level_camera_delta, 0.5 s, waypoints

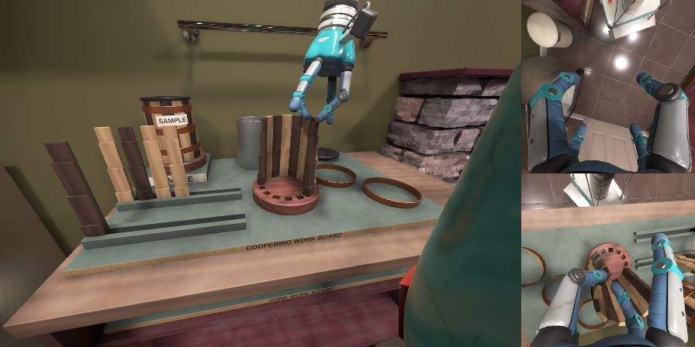R 101 45 342, -18 97 -19, -75 -1 66, 12, tips 0 -12 121, 78 0 121, 0 14 121, -84 0 118. L -420 -27 -187, 0 100 1, 96 0 -28, 102, tips 0 58 123, 58 0 123, 0 -58 123, -58 0 123. Base. Head -46 26. Camera 255, 0 43 90, 100 0 0

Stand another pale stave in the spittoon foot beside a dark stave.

R406462504499525499508t500495501i518500487m500503501r489500492 L500500500500500500501t500500500i500500501m500500501r500500501 B500500500
